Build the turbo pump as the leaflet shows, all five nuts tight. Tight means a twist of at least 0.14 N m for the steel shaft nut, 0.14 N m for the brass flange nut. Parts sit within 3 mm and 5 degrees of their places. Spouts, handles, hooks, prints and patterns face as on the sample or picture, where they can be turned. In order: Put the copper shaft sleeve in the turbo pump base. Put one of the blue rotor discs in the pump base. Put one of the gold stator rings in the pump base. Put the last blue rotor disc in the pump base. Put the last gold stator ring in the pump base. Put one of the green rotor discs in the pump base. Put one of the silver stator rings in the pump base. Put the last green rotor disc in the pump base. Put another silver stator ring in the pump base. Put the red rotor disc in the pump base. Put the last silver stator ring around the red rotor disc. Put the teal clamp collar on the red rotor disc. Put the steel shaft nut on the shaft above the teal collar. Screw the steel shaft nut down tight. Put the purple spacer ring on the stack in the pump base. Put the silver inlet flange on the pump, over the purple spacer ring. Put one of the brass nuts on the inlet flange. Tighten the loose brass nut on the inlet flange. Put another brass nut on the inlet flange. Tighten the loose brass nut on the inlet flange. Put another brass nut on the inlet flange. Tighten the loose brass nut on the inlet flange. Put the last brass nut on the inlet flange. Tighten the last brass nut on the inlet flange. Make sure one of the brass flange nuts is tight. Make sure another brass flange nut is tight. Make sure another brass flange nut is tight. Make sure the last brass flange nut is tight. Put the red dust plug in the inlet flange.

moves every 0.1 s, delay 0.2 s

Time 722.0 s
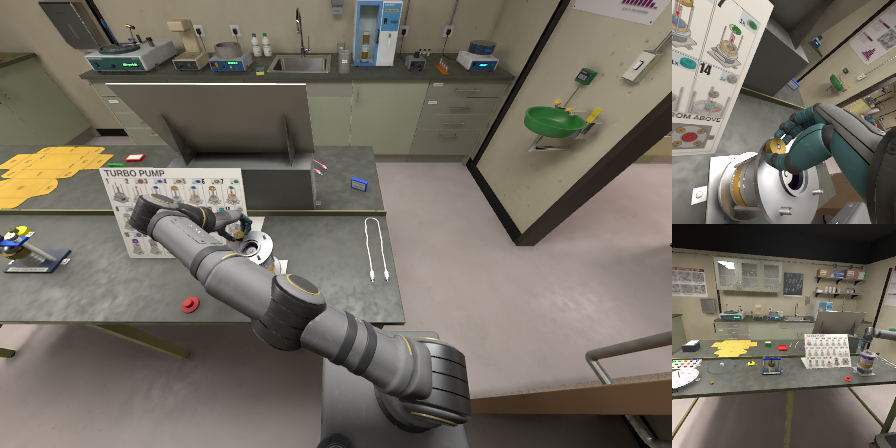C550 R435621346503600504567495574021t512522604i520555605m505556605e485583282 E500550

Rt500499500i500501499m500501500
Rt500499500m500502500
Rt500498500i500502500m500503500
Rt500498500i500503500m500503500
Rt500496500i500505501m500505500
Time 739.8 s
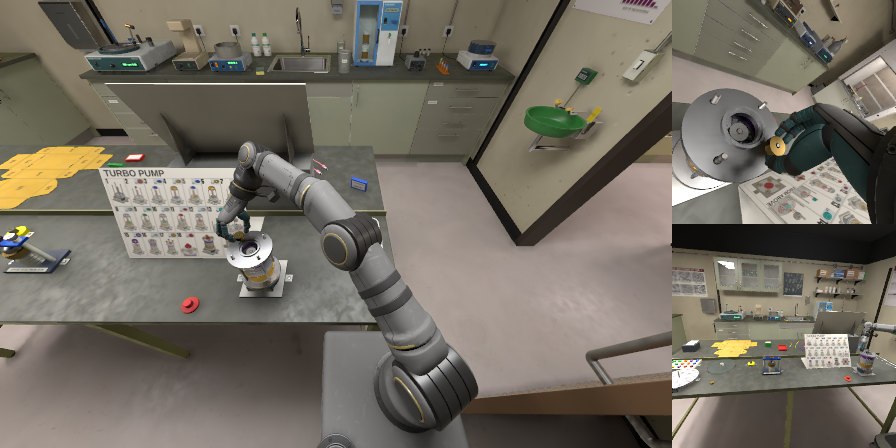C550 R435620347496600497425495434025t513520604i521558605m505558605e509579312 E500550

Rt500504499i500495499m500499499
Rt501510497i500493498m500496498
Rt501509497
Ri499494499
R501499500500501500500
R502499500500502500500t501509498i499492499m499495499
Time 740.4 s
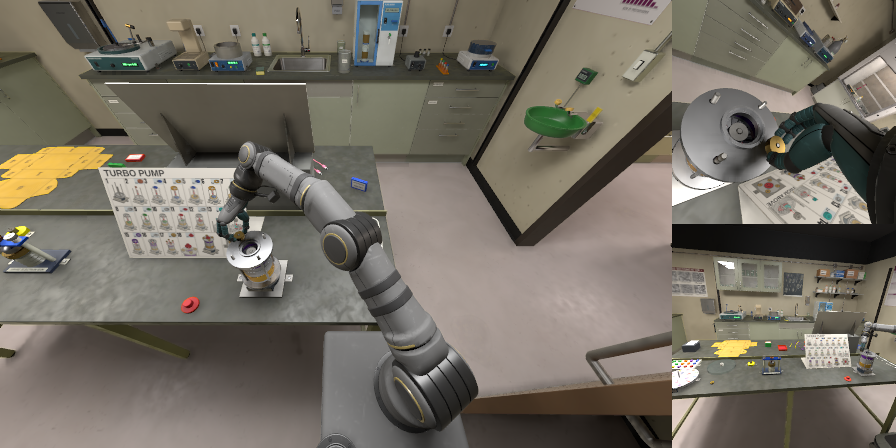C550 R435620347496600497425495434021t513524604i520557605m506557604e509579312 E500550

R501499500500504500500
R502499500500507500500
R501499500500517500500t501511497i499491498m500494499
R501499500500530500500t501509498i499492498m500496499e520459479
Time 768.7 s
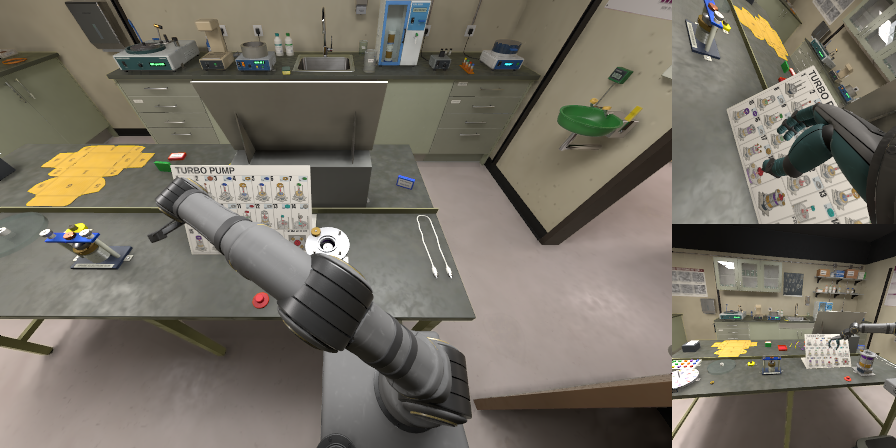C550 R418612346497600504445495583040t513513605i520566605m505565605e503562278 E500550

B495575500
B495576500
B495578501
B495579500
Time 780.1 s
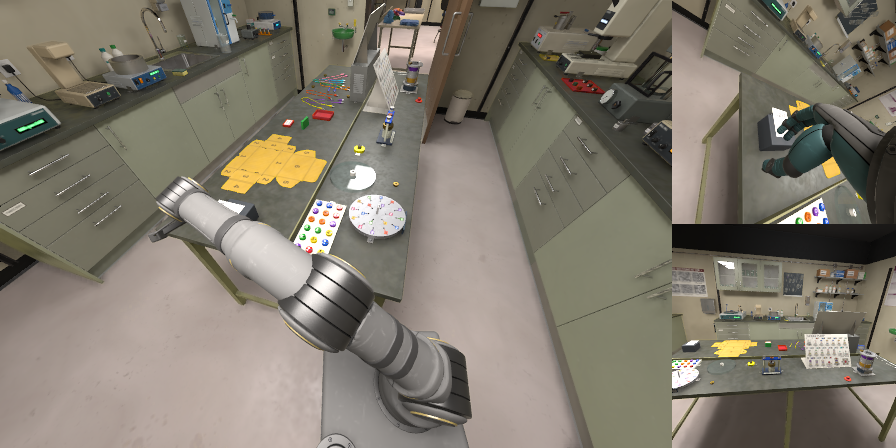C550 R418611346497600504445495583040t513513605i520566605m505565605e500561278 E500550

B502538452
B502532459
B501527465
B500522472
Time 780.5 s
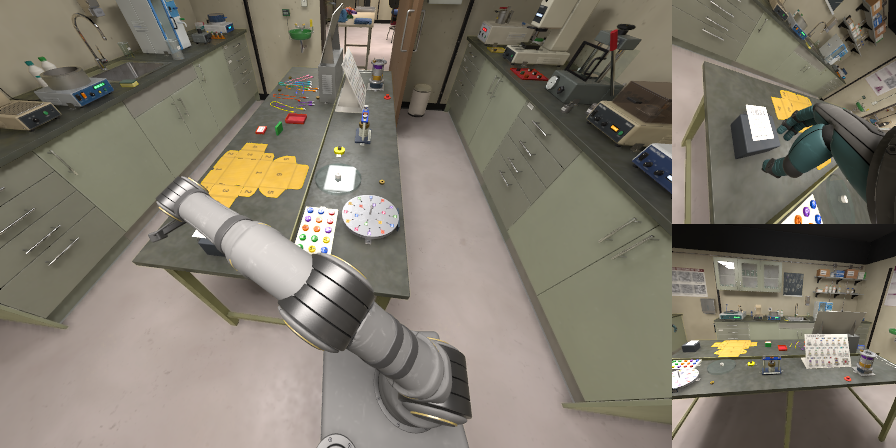C550 R418612346497600504445495583040t513513605i520566605m505565605e500561278 E500550

B500516479
B500510487
hold
B500504499
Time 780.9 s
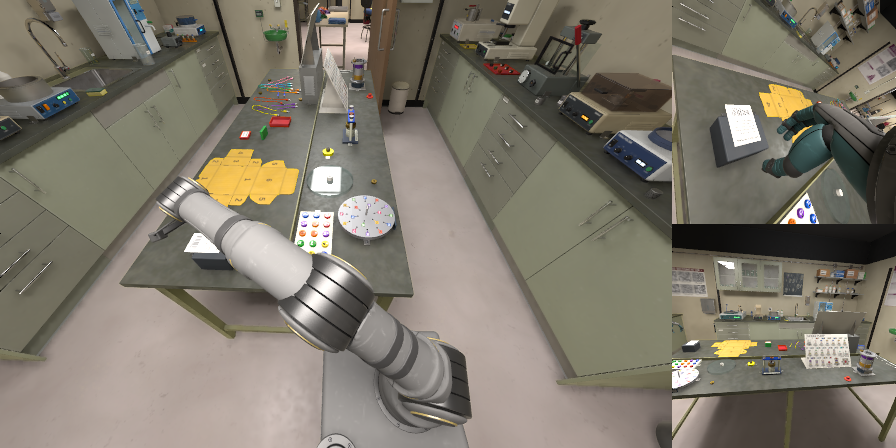C550 R418612346497600504445495583040t513513605i520566605m505565605e500561278 E500550

B500509501
B500516500
B500523500
B500530500
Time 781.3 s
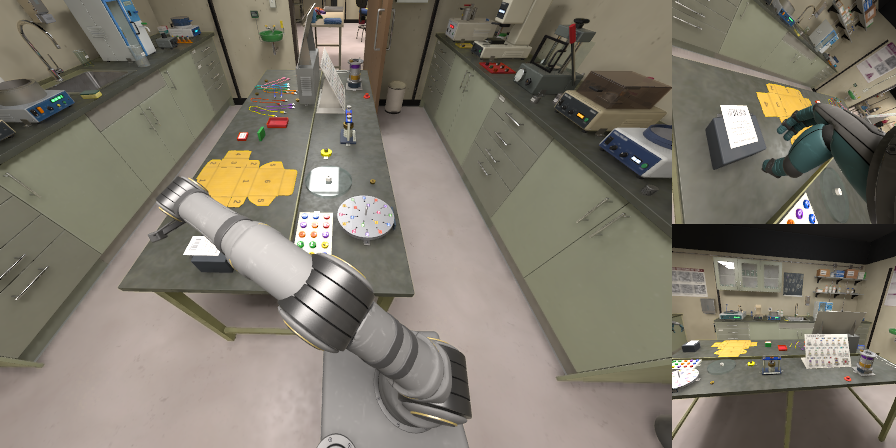C550 R418611346497600504445495583040t513513605i520566605m505565605e499561278 E500550

B500537500
B500542500
B500548500
B500553500
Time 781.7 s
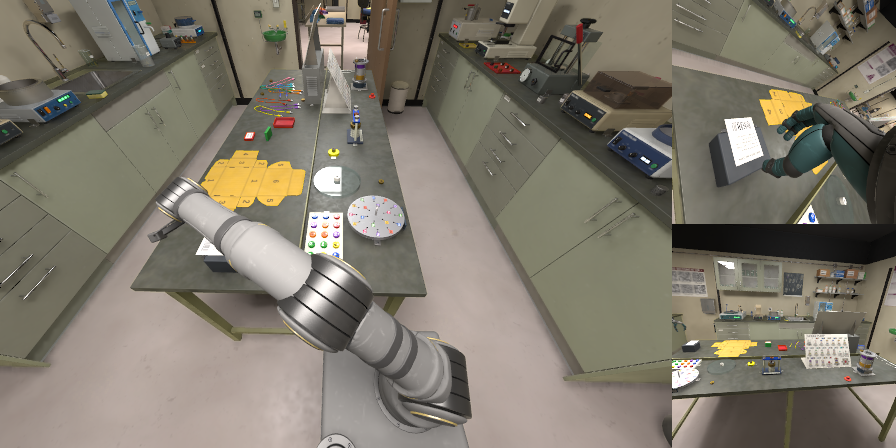C550 R418612346497600504445495583040t513513605i520566605m505565605e499562278 E500550

B500559500
B500563500
B500567500
B500571500
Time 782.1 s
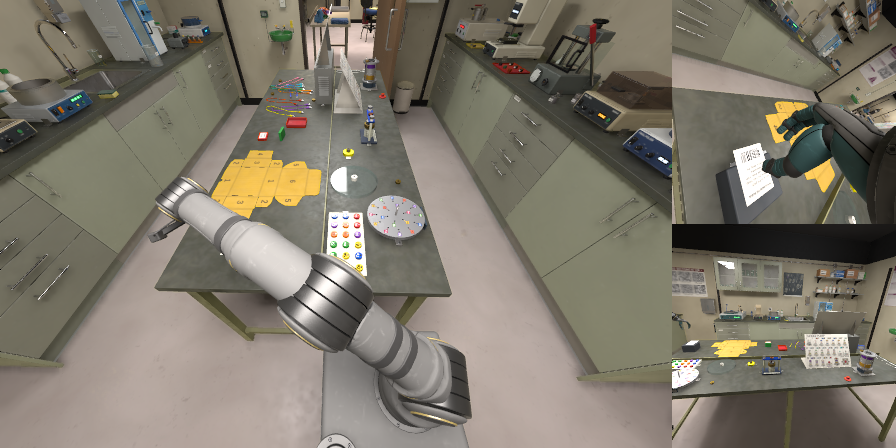C550 R418612346497600504445495583040t513513605i520566605m505565605e499561278 E500550

B500574500
B500576500
B500577500
B500579500
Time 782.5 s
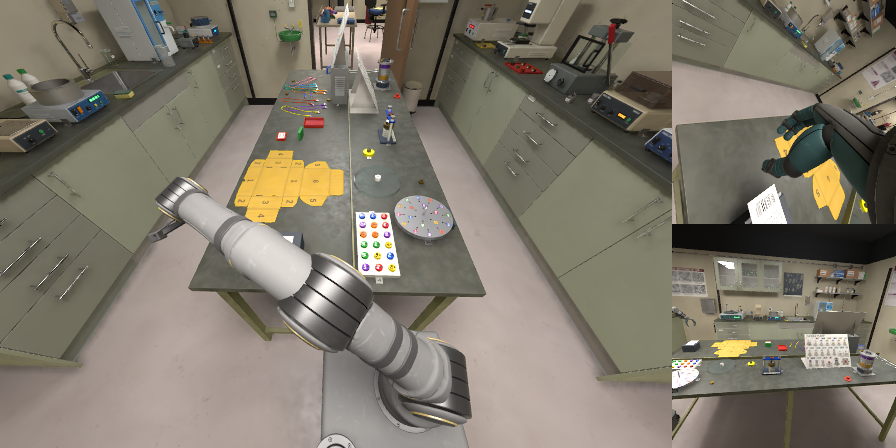C550 R418612346497600504445495583040t513513605i520566605m505565605e500561278 E500550

B500580500
B500580500
B500578500
B500577500
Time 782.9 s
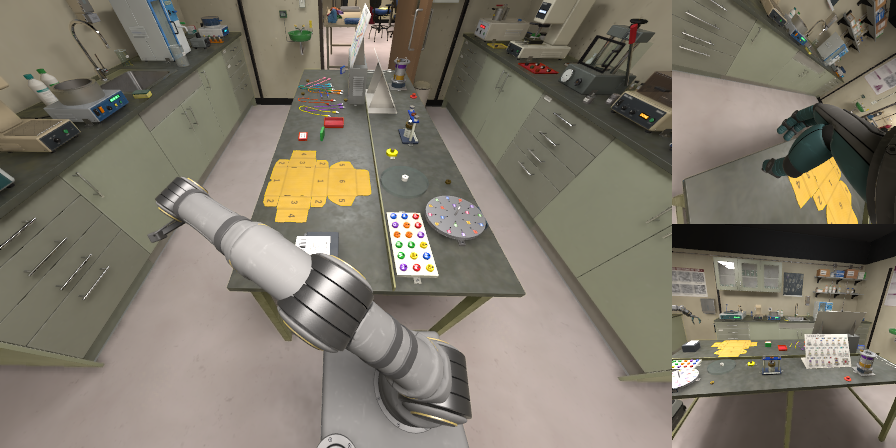C550 R418612346497600504445495583040t513513605i520566605m505565605e500561278 E500550

B500575500
B500573500
B500570500
B500566500
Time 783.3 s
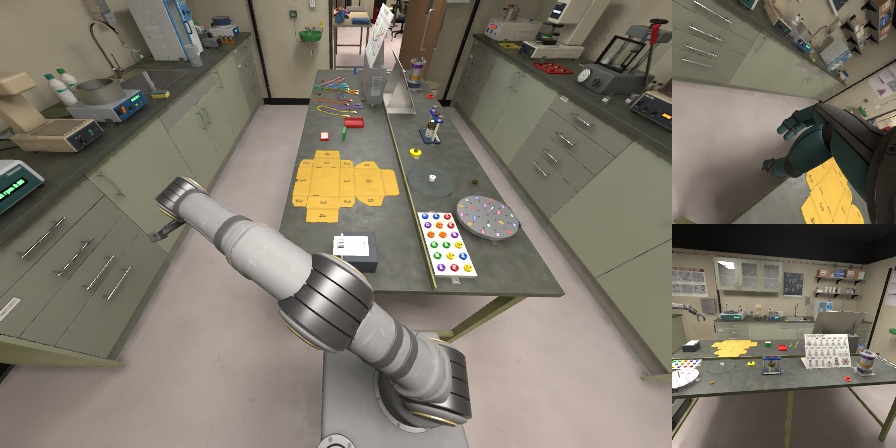C550 R418611346497600504445495583040t513513605i520566605m505565605e500561278 E500550

B500562500
B500557500
B500552500
B500546500
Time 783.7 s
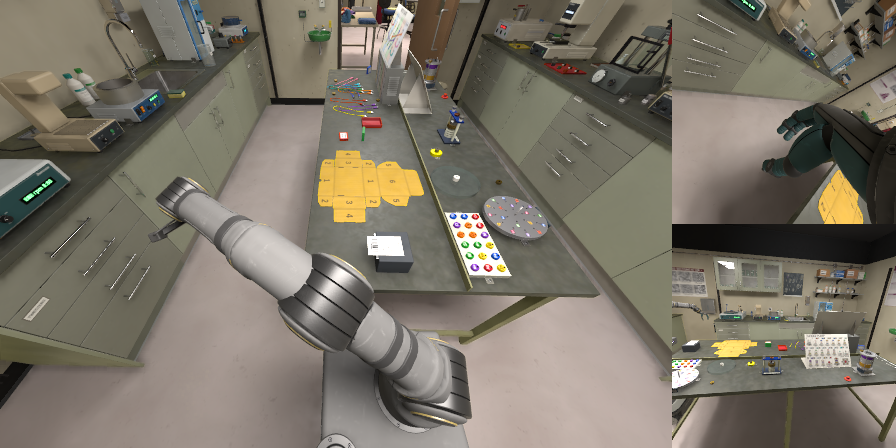C550 R418612346497600504445495583040t513513605i520566605m505565605e500561278 E500550

B500540500
B500534500
B500528500
B500521500
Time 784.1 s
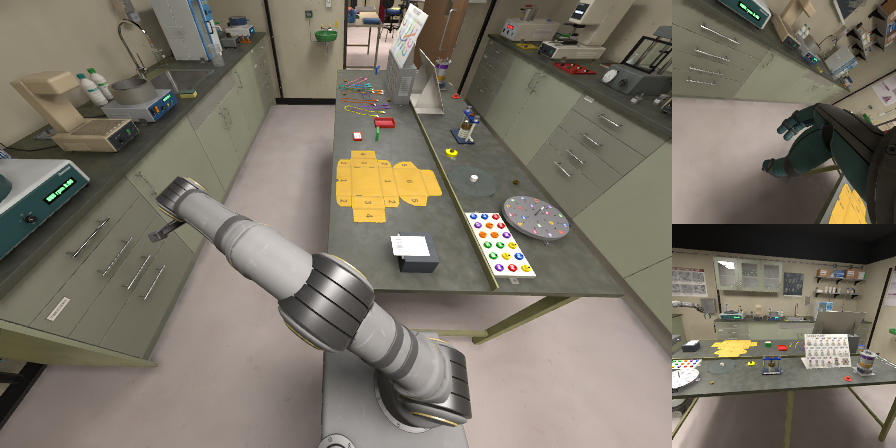C550 R418612346497600504445495583040t513513605i520566605m505565605e500561278 E500550

B500514500
B500507500
B500504498
B500505492
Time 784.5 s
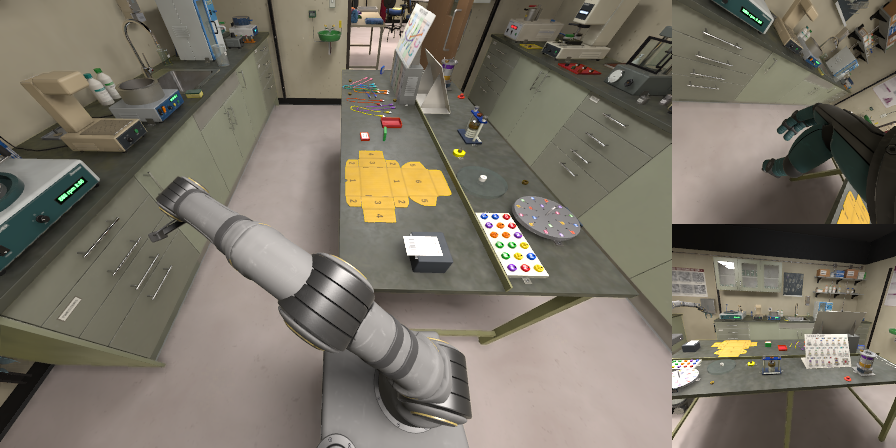C550 R418612346497600504445495583040t513513605i520566605m505565605e501561278 E500550

B500511485
B500517478
B501523471
B501529463
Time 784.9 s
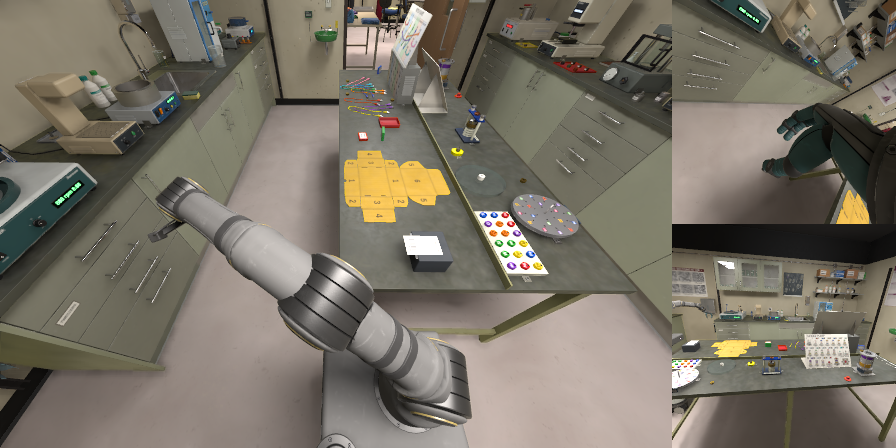C550 R418611346497600504445495583040t513513605i520566605m505565605e499561278 E500550

B501534456
B501539450
B502543445
B503548439
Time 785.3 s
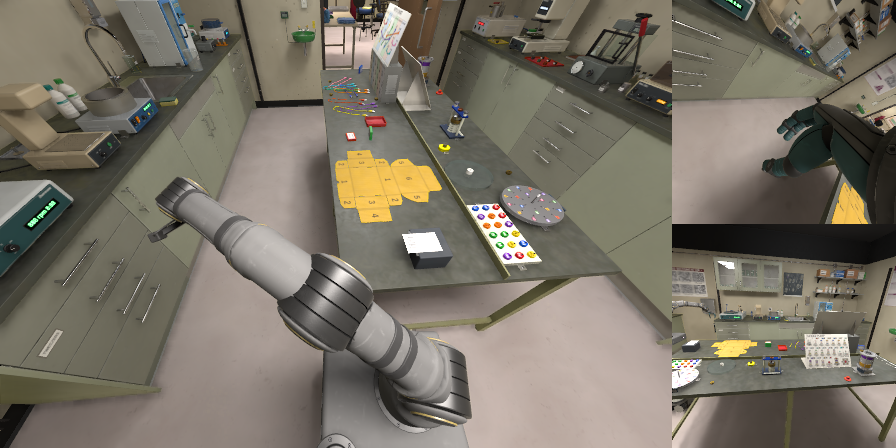C550 R418612346497600504445495583040t513513605i520566605m505565605e499562278 E500550

B504552433
B504556427
B504559423
B504562420
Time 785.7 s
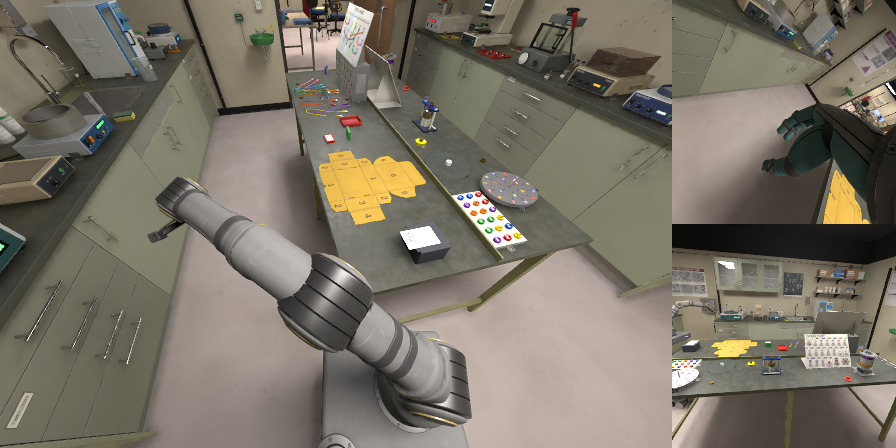C550 R418611346497600504445495583040t513513605i520566605m505565605e500561278 E500550

B505565417
B505567414
B506569411
B506570409
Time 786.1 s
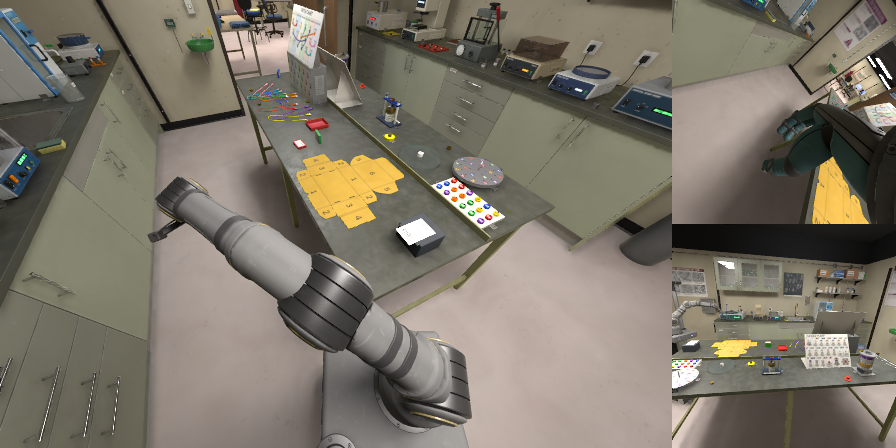C550 R418611346497600504445495583040t513513605i520566605m505565605e500561278 E500550

B506570408
B506570408
B506571409
B506571410
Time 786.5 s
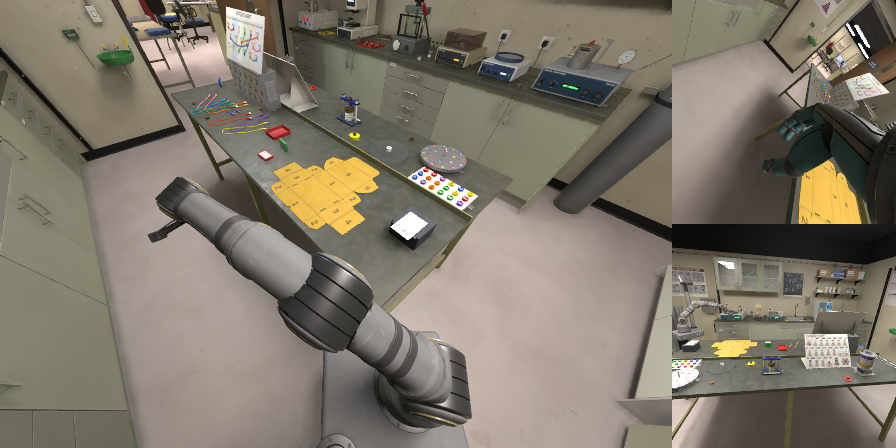C550 R418612346497600504445495583040t513513605i520566605m505565605e500561278 E500550

B505569411
B505567412
B505565415
B505563419
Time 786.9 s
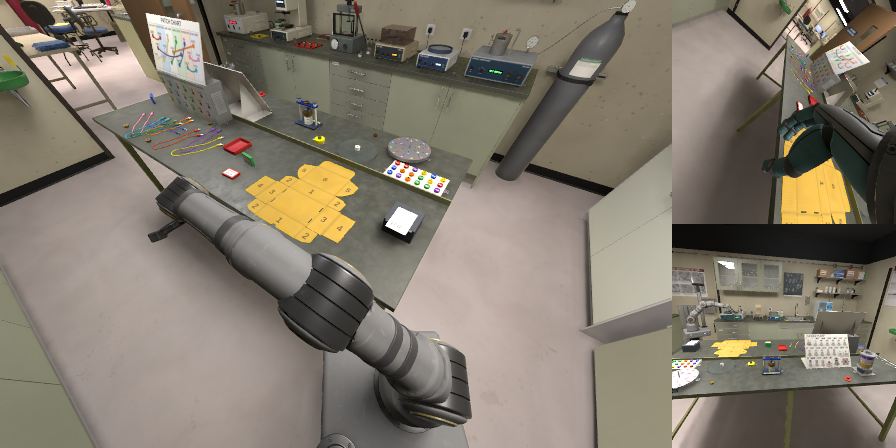C550 R418612346497600504445495583040t513513605i520566605m505565605e500561278 E500550

B505560423
B504557426
B503553431
B503549436
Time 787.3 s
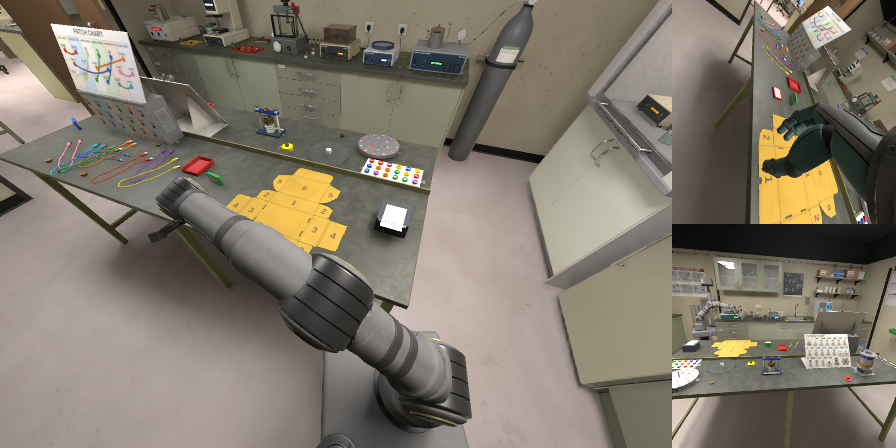C550 R418612346497600504445495583040t513513605i520566605m505565605e500561278 E500550

B503545442
B502540448
B501535455
B501530462
